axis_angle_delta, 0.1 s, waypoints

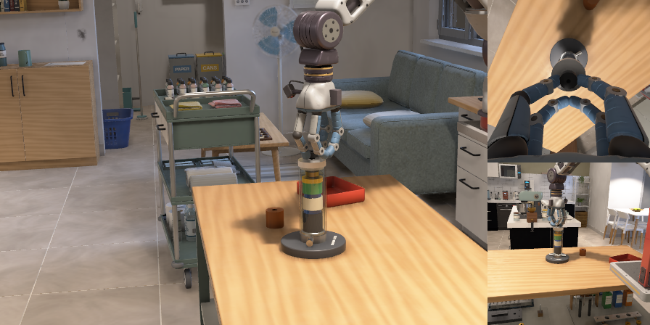R 780 323 214, 0 0 -100, -76 -65 0, 20, tips 19 -18 146, 18 18 146, -18 6 142, -18 -6 142. Camera 1114 1885 572, -11 -97 -23, -99 12 -3

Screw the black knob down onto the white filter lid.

position: 0.0 -0.1 -0.1; rotation: -0.02 -0.02 1.00 1.9; gripper: 2.3; thumb: 0.0 -0.1 0.0; index: 0.0 0.1 0.0; middle: 0.0 0.1 0.0; ring: 0.0 -0.1 0.0
